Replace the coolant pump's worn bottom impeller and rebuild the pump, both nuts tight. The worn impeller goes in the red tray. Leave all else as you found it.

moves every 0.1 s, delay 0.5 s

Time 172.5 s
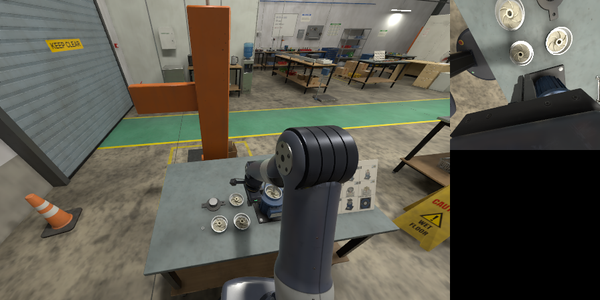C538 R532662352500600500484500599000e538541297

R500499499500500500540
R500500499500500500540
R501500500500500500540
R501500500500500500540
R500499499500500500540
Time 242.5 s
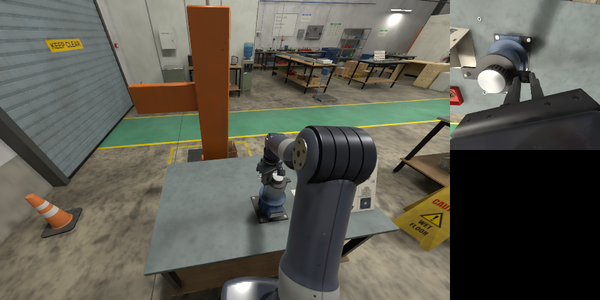C538 R552643371500600500420500440021e546542298

R501500500500443500500
R500500499500456500500
R500499499501479500500
R500499499501495500500
hold
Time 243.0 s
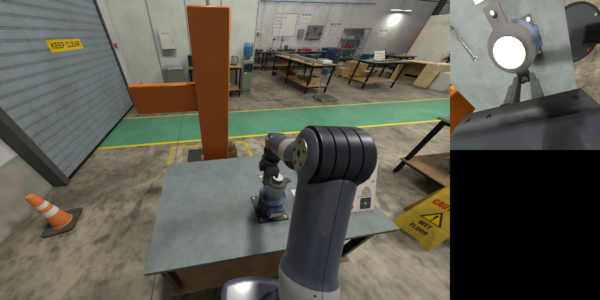C538 R552643371500600500516500401021e546542298

hold
R501500499500500500479
hold
hold
R500499500
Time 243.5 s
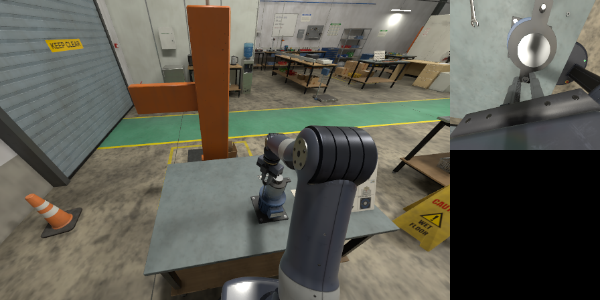C538 R552643371500600500562500422021e546542298

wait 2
R500499500500513500500
R500499500500536500500
R500499500500552500500
R500499499500557500500
R500499499500557500500
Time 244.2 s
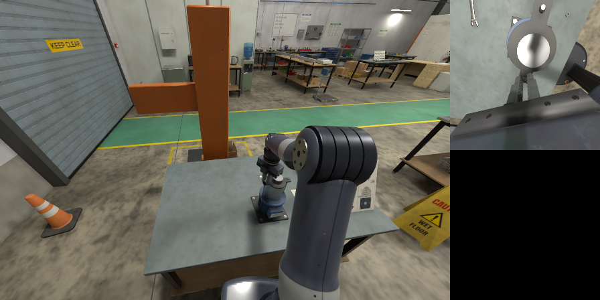C538 R553643371500600500562500422012e546542298

R500499499500557500500
R500499499500556500500
R500499499501557500500
R500499499501557500500
R500499499500557501500
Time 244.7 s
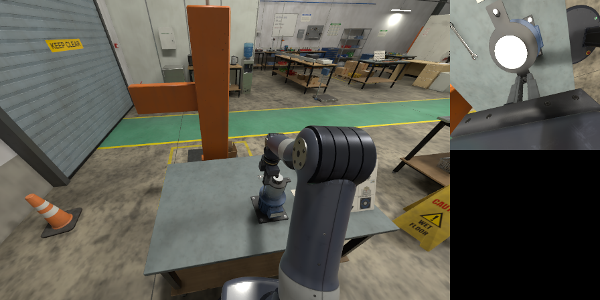C538 R553643371500600500498500400012e546542298

R500499499500558501500
R500499499500557501500
R500499499500557500500
R500499499500558500500
R499499499500558501500
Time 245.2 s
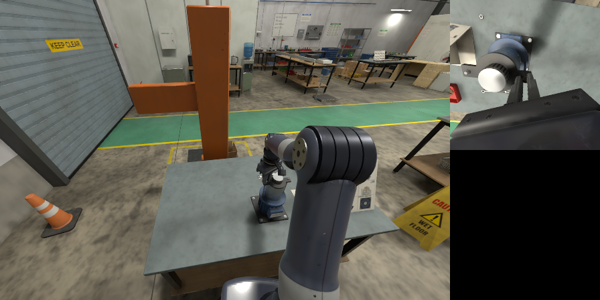C538 R553643371501600500411501455012e546542298

R499498499501558500500
R499498499501557500500
R499498499500558501500
R499498499500557501500
R499498499500557500500
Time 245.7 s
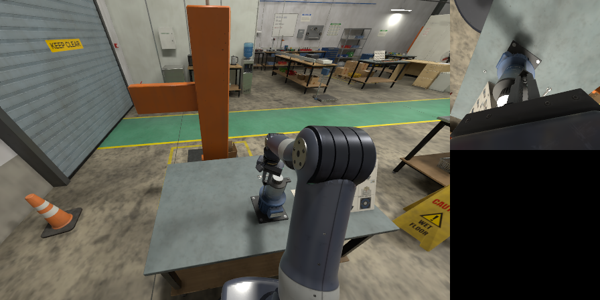C538 R553643371501600500413501549012e546542298

R499498499501557500500
R499498499501557500500
R499498500500557500500
R499498500500558501500
R499498500501544500500
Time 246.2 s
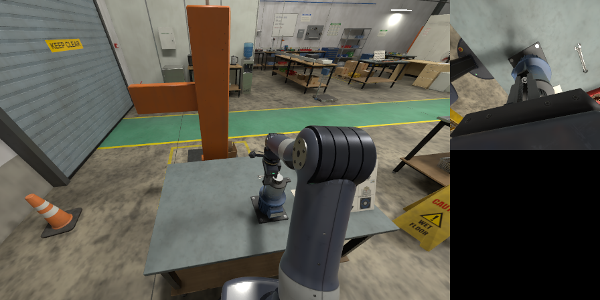C538 R553643371500600500515500599012e546542298

R499498500501521500500
hold
hold
R500498500500499500510
R500498500500499500509
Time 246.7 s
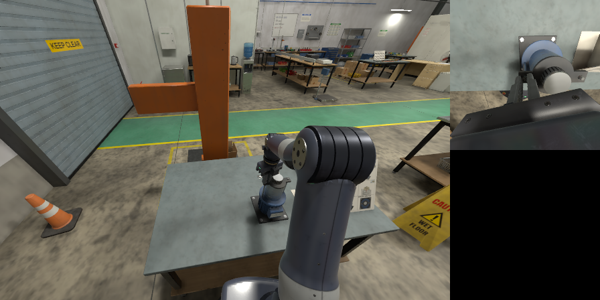C538 R553643371500600499595500532012e546542299

hold
hold
R500500499501496501500
R500500499501476501500
R501499499500454500500
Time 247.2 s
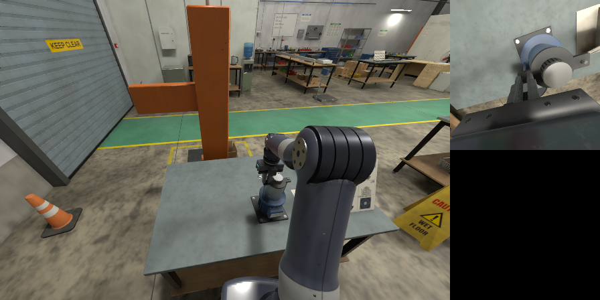C538 R553643371501600500599500514014e546542299

R501499499500445499500
R500500499500444500500
R500500499500444500500
R500499499500444500500
R500499499500442500500
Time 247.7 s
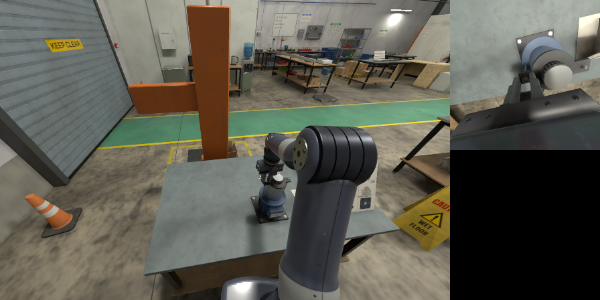C538 R552643371500600500595500531021e546542298

R501499500500442500500
R501500500500443500500
R500500499500444500500
R500499499500443500500
R500499499500443500500
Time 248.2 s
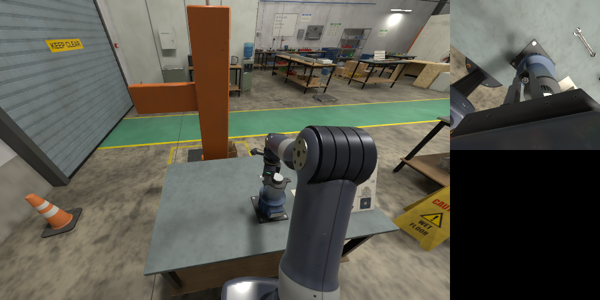C538 R552643371500600500520500598021e546542298

R501499499500443500500
R501500499500443500500
R500499499500443500500
R500499499500443500500
R500499499500444500500
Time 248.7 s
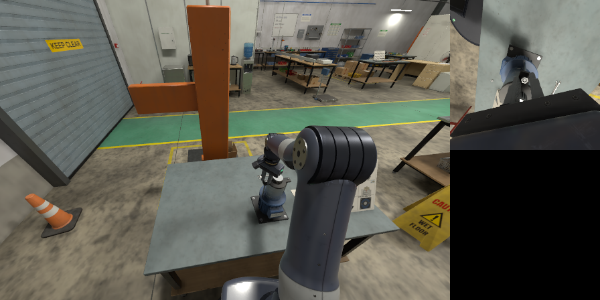C538 R552643371500600500429500570021e546542298

R501500499500444500500
R501500499500443500500
R500499499501443500500
R500499499501444500500
R500500499500443499500
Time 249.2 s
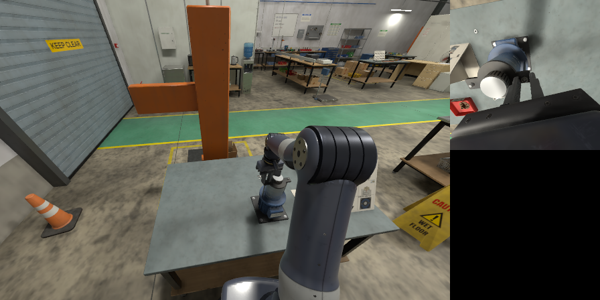C538 R552643371500600500409500459021e546542298

R501500500500442499500
R500499500500446500500
R500499499500468500500
R500500499500489500500
hold
